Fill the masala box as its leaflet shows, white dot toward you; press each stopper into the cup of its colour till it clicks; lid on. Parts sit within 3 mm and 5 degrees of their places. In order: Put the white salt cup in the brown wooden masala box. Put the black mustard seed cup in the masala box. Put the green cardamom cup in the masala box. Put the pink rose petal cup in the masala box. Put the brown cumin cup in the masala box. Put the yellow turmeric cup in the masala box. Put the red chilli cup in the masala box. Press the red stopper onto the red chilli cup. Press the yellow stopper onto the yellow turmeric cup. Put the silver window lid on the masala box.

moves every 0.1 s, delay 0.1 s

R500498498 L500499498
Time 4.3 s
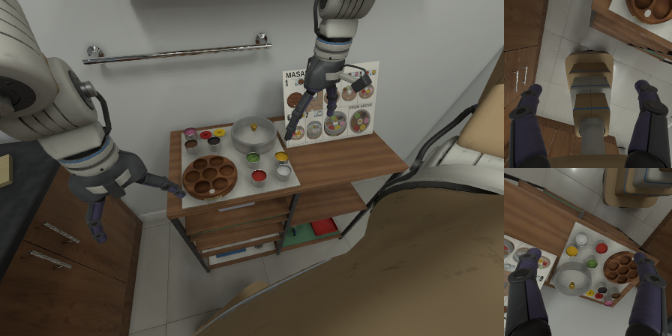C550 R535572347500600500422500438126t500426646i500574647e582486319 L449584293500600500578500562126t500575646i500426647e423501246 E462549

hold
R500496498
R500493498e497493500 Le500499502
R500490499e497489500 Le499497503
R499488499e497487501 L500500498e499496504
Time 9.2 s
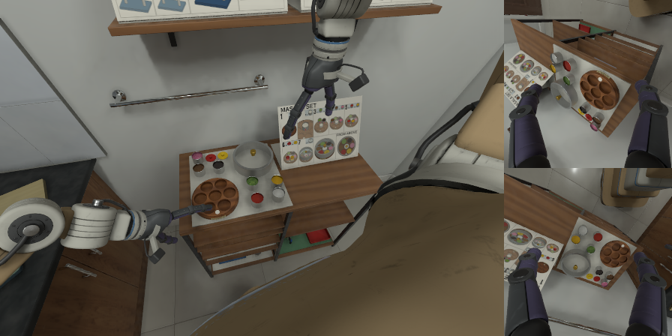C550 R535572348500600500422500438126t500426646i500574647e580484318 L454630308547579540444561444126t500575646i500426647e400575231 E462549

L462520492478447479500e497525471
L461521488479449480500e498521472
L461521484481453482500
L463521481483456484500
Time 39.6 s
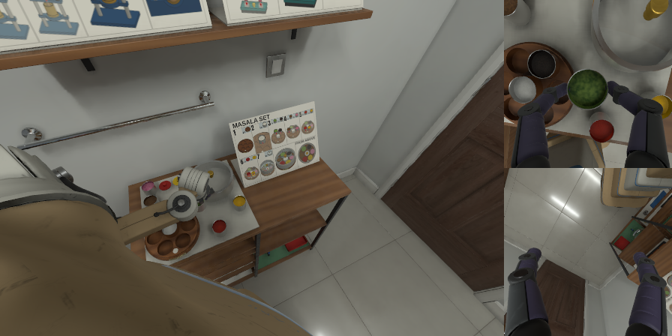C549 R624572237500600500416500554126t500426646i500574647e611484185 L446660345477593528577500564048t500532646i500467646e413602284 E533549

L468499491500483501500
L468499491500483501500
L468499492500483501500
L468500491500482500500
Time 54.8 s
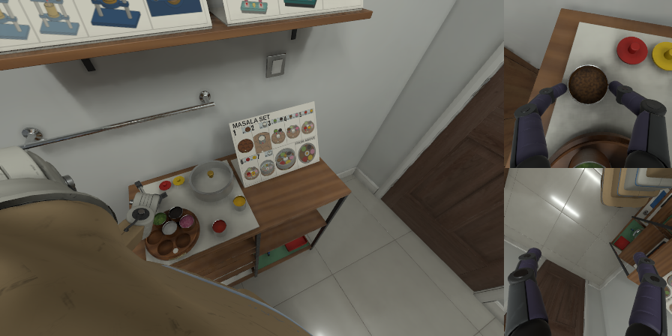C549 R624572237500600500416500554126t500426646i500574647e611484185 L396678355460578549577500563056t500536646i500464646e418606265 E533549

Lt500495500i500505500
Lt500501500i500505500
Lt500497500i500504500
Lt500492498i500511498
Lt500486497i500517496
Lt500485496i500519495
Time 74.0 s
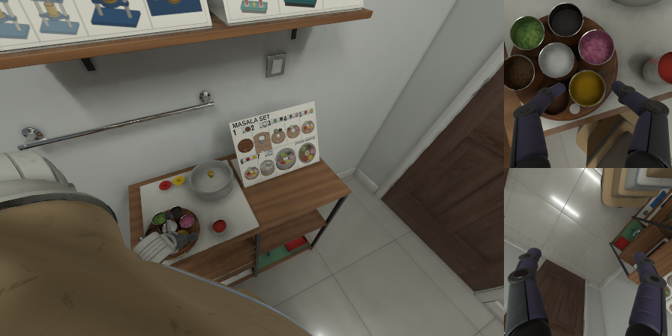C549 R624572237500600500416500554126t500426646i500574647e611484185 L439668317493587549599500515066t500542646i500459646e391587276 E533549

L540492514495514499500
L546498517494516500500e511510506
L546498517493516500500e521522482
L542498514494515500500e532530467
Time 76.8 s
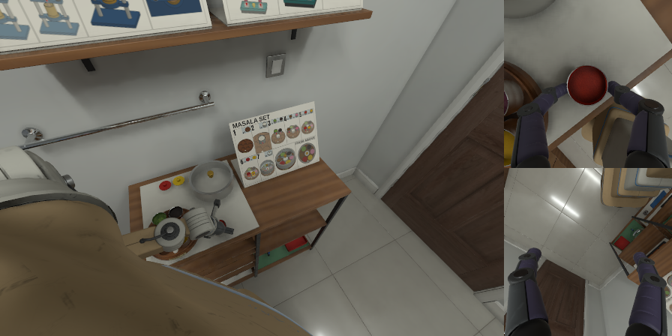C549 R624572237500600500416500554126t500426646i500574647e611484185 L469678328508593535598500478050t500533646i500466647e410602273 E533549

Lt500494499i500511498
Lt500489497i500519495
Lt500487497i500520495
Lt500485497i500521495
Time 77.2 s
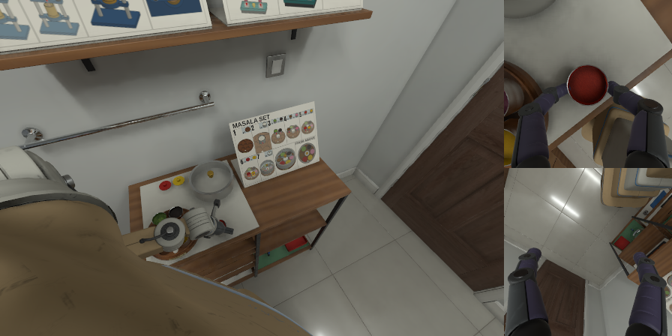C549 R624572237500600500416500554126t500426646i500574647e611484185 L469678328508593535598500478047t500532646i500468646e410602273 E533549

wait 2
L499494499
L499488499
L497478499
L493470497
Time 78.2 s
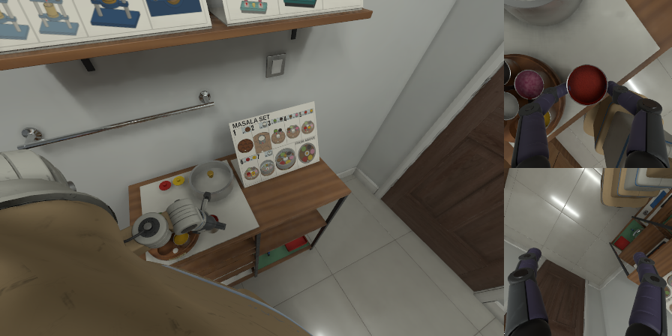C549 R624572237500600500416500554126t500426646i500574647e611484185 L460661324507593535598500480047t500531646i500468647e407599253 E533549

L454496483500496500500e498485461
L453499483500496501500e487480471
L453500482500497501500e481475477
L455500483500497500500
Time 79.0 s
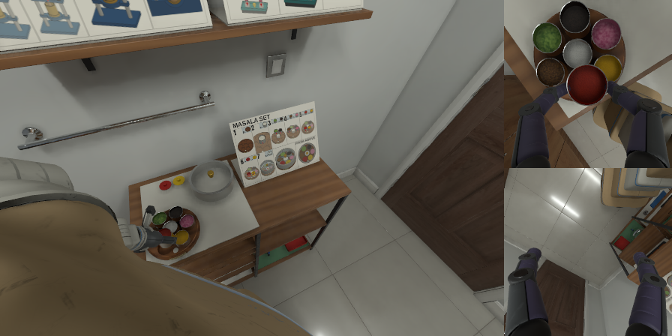C549 R625572237500600500416500554126t500426646i500574647e611484185 L425661311504593536599500490047t500531646i500468647e398582233 E533549

L494503498500499501500
hold
hold
hold
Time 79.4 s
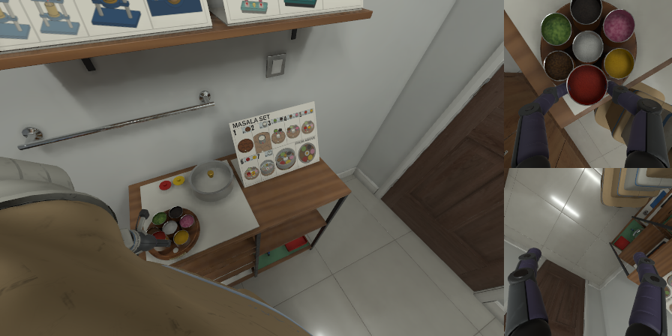C549 R624572237500600500416500554126t500426646i500574647e611484185 L422663310503593536600501491047t500531646i500468647e399582232 E533549

L500499499
L500500499
L501505499502500499500
L502510499503500499500
L501516499
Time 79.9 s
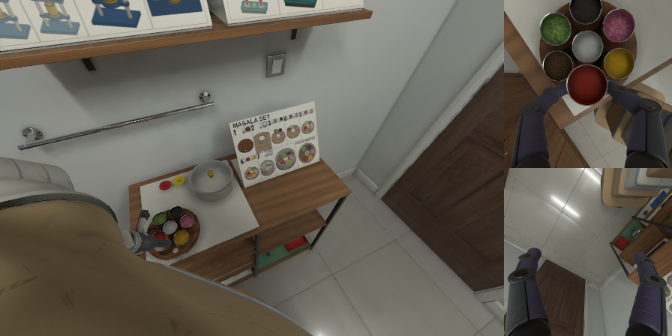C549 R624572237500600500416500554126t500426646i500574647e611484185 L423665310504593537600500491047t500531646i500468647e402583230 E533549

L500520499501500500500
L500516500
L499512500501500500500
L499509500
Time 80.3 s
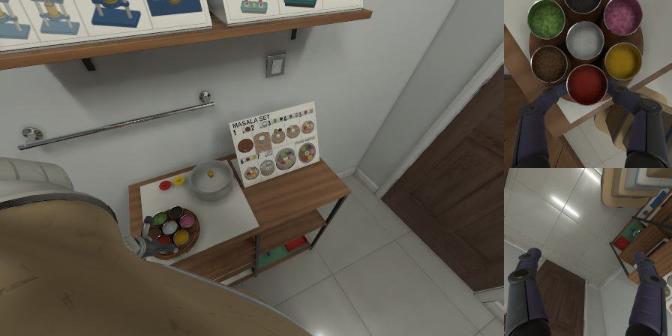C549 R624572237500600500416500554126t500426646i500574647e611484185 L423672310504592539600500491047t500531646i500467647e406586230 E533549

L500508500
L501505502
hold
hold
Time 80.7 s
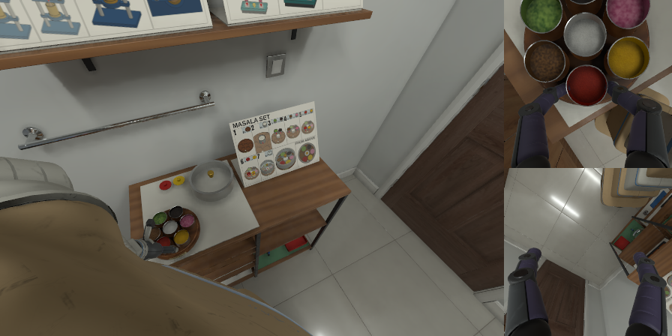C549 R624572237500600500416500554126t500426646i500574647e611484185 L423675310504592539600500490047t500531646i500467647e407587231 E533549

hold
Lt500490498i500516497
Lt500497499i500506499
Lt500501500i500499500
Lt500503500i500497500
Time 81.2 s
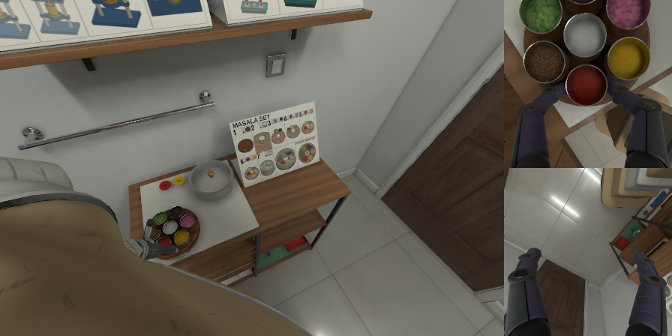C549 R624572237500600500416500554126t500426646i500574647e611484185 L423675310504592539600500491049t500532646i500466647e407587231 E533549

Lt500505500i500496500
Lt500508500i500494500
Lt500506500i500496500
Lt500503500i500498500
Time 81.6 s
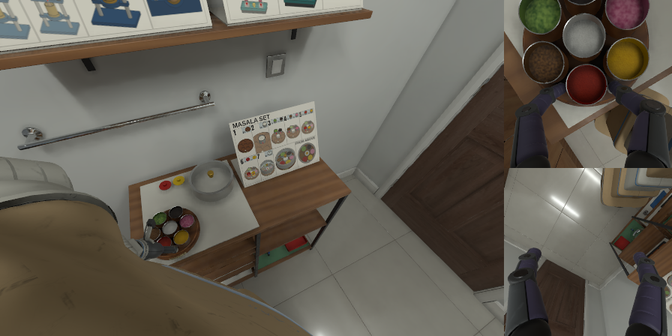C549 R624572237500600500416500554126t500426646i500574647e611484185 L423675310504592539600500490062t500539646i500461647e407587231 E533549

L499498500
L499494500
L499487500
L498477503500499500500
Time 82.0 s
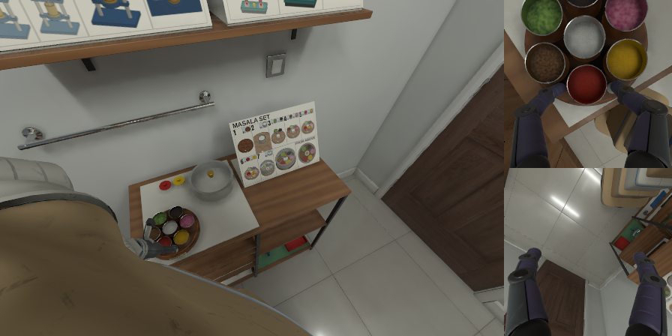C549 R624572237500600500416500554126t500426646i500574647e611484185 L423672310504592539600500491063t500540646i500461647e406586230 E533549

L497471510501497500500t500494500i500506500
L492476525503494500500t500488500i500512500
L487485539504490500500t500488500i500512500
L485492547505488500500t500488500i500512500
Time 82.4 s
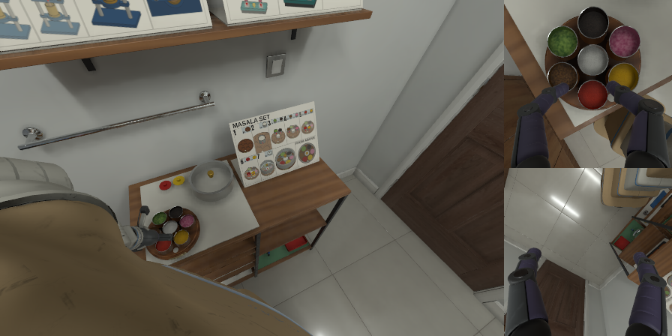C549 R624572237500600500416500554126t500426646i500574647e611484186 L420663320500590543600500500044t500530646i500470647e402587236 E533549

L485498547506487500500t500498500i500502500
L485499548506487500500t500495499i500508498e504518532
L486499547505488501500t500495500i500505500
L485499548505487502500t500495500i500505500
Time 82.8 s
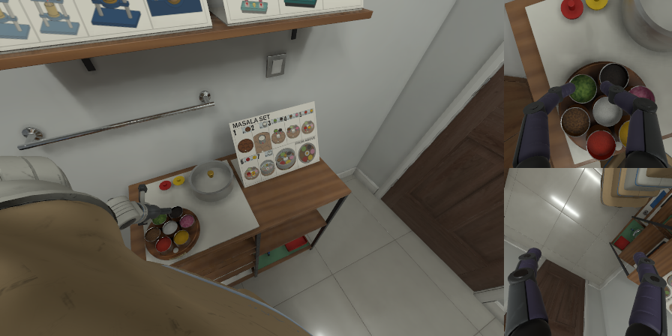C549 R624572237500600500416500554126t500426646i500574647e611484185 L413662342491587549598500519028t500523646i500478646e403595250 E533549

L486499546506487502500t500500501i500500501
L486498547506487502500t500495498i500509497e506510537
L485498547506487502500t500499500i500501500e504507541
L485500548506488502500t500495498i500507498e506505543
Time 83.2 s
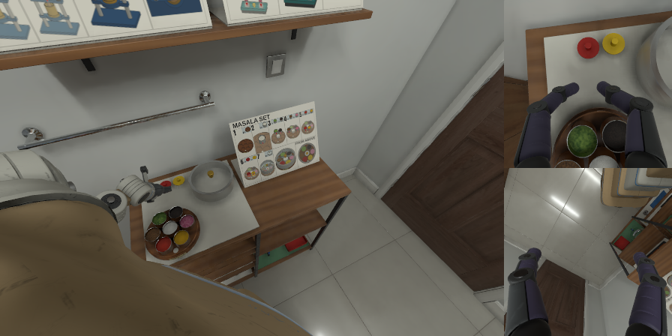C549 R624572237500600500416500554126t500426646i500574647e611484185 L406662362479582553593500538019t500518645i500483645e407600266 E533549

L486503546505488503500t500501501i500498501e508503545
L489510537504490503500e510500541
L491517529504492502500e512500535
L494516516502495501500
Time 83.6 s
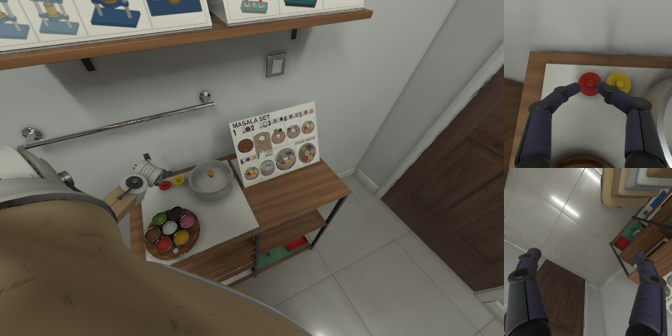C549 R624572237500600500416500554126t500426646i500574647e611484184 L401667380468578553586500552021t500519646i500482646e411601284 E533549

L497511504501498501500
L499505499
hold
L501500499
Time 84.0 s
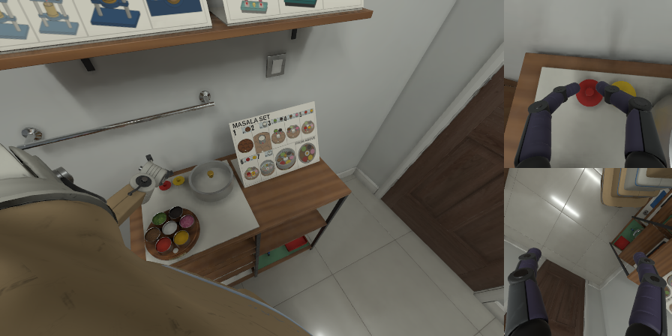C549 R624572237500600500416500554126t500426646i500574647e611484184 L400670381466578553585500553021t500519646i500481646e412601286 E533549

hold
hold
L500502499
L500508499
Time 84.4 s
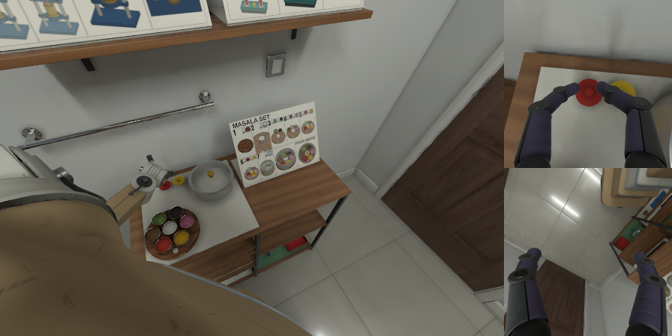C549 R624572237500600500416500554126t500426646i500574647e611484185 L400671381466578553585500553021t500519646i500481646e413601287 E533549

L501515499
L501520499
L500517499
L500511499
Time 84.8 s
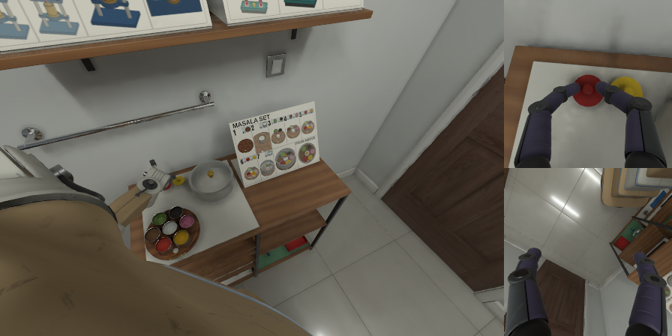C549 R624572237500600500416500554126t500426646i500574647e611484184 L400679381466578553585500553021t500519646i500481646e417602290 E533549

L500504499
hold
hold
Lt500495500i500504500
L500499499
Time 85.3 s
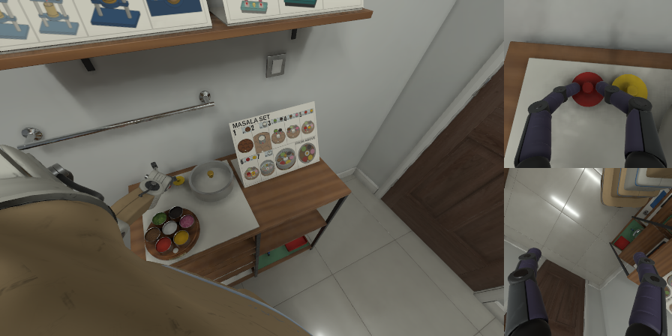C549 R624572237500600500416500554126t500426646i500574647e611484184 L400681381466578553585500553020t500518646i500482646e417602290 E533549

Lt500495500i500504500
Lt500495500i500504500
Lt500495500i500499500
Lt500496498i500505498
Lt500493496i500513495
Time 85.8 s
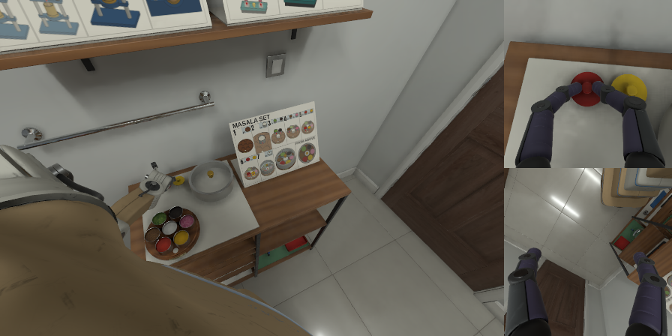C549 R624572237500600500416500554126t500426646i500574647e611484185 L400681381466578553585500553013t500513647i500483647e417602290 E533549

Lt500490495i500519492
Lt500492496i500515494
Lt500496498i500508497
hold
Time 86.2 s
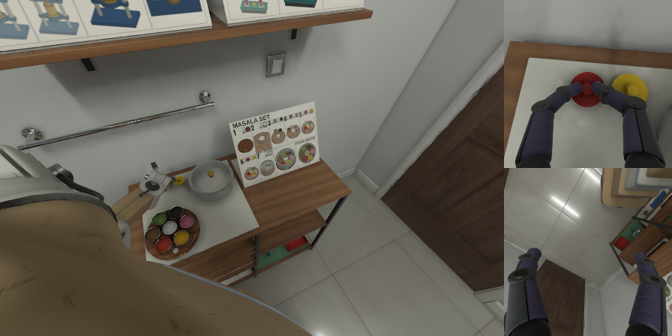C549 R624572237500600500416500554126t500426646i500574647e611484185 L400681381466578553585500553011t500513645i500485646e417602290 E533549

hold
L500493500
L500485499
L500474497e486497489
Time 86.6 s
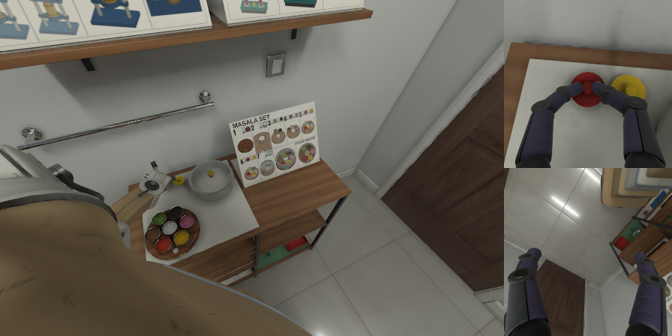C549 R624572237500600500416500554126t500426646i500574647e611484184 L400678381466578553585500553011t500513646i500485646e416602289 E533549

L501465494500501500500
L504460484500502500500t500494498
L507462473500503500500t500493497i500510496
L511474462500504500500t500492497i500512495
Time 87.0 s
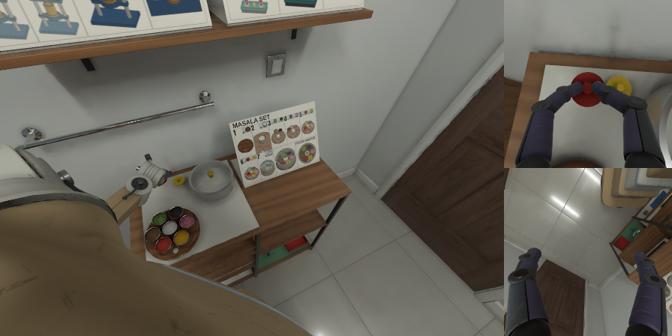C549 R624572237500600500416500554126t500426646i500574647e611484184 L402662375468578554586500551011t500513645i500485646e409601278 E533549

L513486454500504500500t500491496i500514494e482492460
L514494450500505500500t500489496i500516493
L514498450500505500500t500488495i500518492
L515500449500505500500
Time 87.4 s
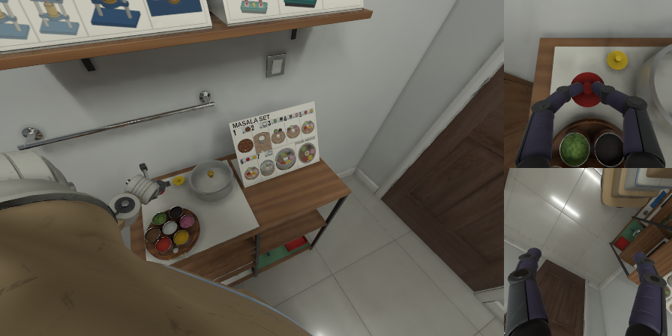C549 R624572237500600500416500554126t500426646i500574647e611484185 L409659355472578557590500544010t500513645i500486646e402597260 E533549

L515500449500505500500e488484469
L515500448500505500500
L514500449500505500500
L514500449500505500500
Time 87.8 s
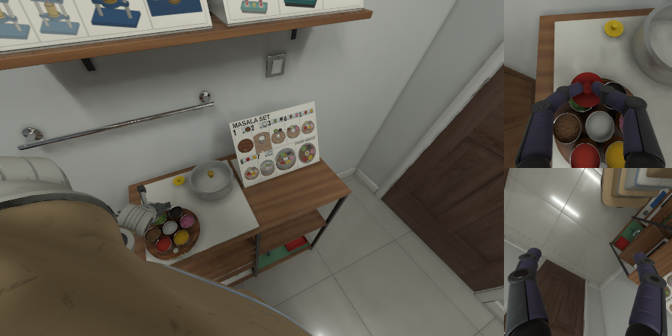C549 R624572237500600500416500554126t500426646i500574647e611484185 L416659333477578558593500537010t500513645i500486646e399590246 E533549

L514500450500505501500
L513502454500505501500e508486467
L510504461501504500500e506487475
L507506474t500491496i500515494e505492484
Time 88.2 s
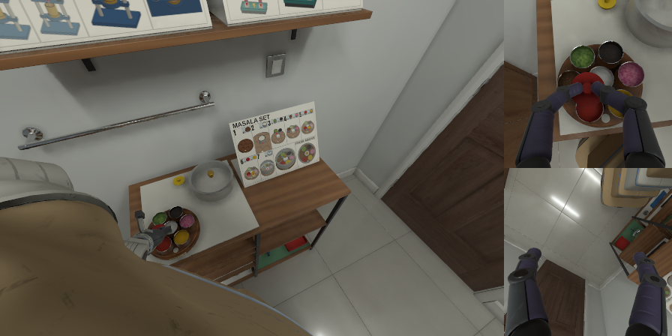C549 R624572237500600500416500554126t500426646i500574647e611484186 L422660314481578560595500530010t500513645i500486646e402584232 E533549

L504507485500501500500t500495498i500509497e504497492
L501505494t500496499i500507498e502499497
hold
Li500508497
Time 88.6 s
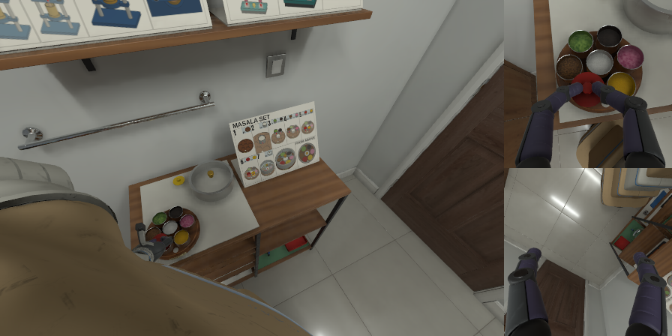C549 R624572237500600500416500554126t500426646i500574647e611484185 L423662310481577560596500530011t500513646i500485646e403583230 E533549

Lt500495498
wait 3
L499500501
hold
hold
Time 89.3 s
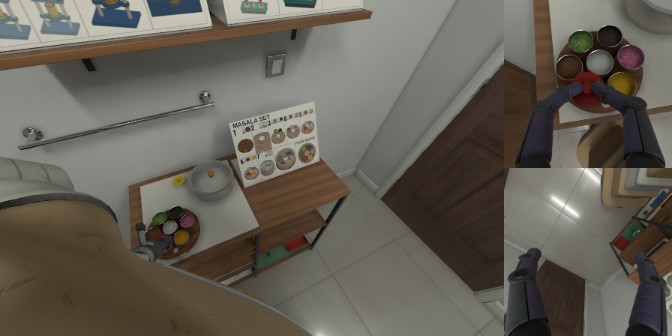C549 R624572237500600500416500554126t500426646i500574647e611484185 L423662310481578560596500530011t500513646i500485646e403584230 E533549

hold
L500505499
L500511500
L500516500
L500518500
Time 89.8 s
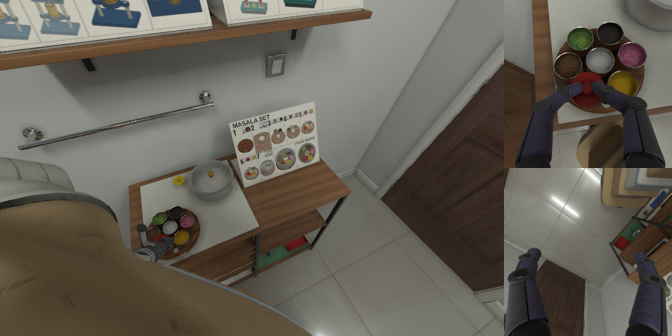C549 R624572237500600500416500554126t500426646i500574647e611484186 L423666311481577560596500530011t500513646i500485646e404586231 E533549

L499515500
L499510500
Lt500494498i500510497
Lt500493498i500512496
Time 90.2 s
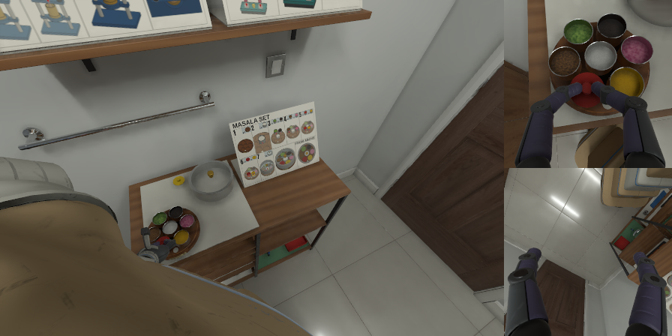C549 R624572238500600500416500554126t500426646i500574647e610484186 L423670311481576562595499530011t500512645i500485645e405587233 E533549

L498508499t500492497i500514495
Lt500491496i500516494
Lt500489496i500519493
L499504499
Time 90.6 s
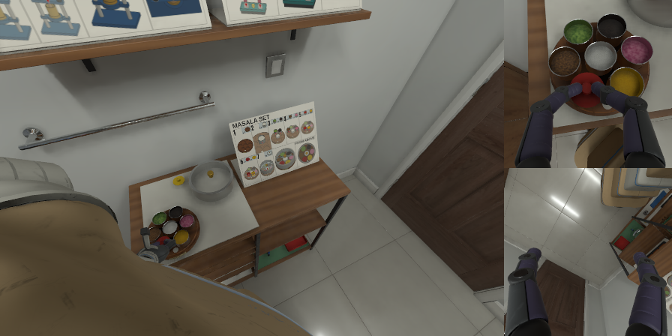C549 R624572238500600500416500554126t500426646i500574647e610484186 L423670311481577562595499530011t500513645i500485645e404587233 E533549

L499501499t500491497i500514495
Lt500497499i500505499
L499501499t500501500i500499500
Lt500504500i500496500
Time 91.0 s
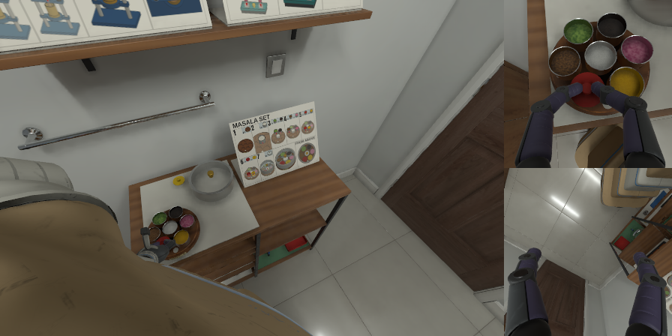C549 R624572237500600500416500554126t500426646i500574647e611484186 L423669311481577561595500530011t500513645i500485646e405587232 E533549

Lt500504500i500496500
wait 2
Lt500504501i500497501
L499499500i500496501
L499494500t500504501
L499488501t500501501i500498501
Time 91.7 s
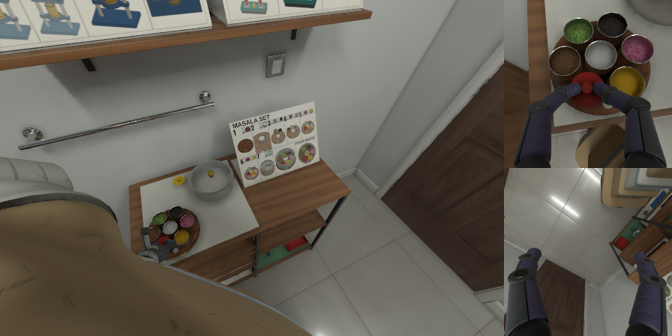C549 R624572237500600500416500554126t500426646i500574647e611484186 L423669311481578560596500530019t500517645i500481646e405586232 E533549

L498480509500502500500t500501500i500502500
L497476520500503500500t500501500i500502500
L494484534500505500500i500501500e478499527
L493494547500507500500t500501501e472501543
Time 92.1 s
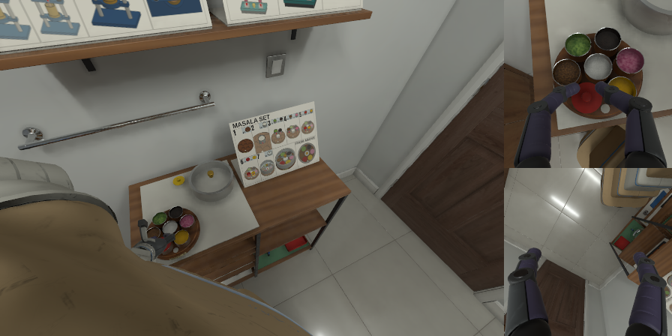C549 R624572237500600500416500554126t500426646i500574647e611484186 L423661317483578561596500527020t500519645i500481646e399585237 E533549

L492498553500508500500
L492499552500507500500
L493499552500508499500
L493498551500508499500
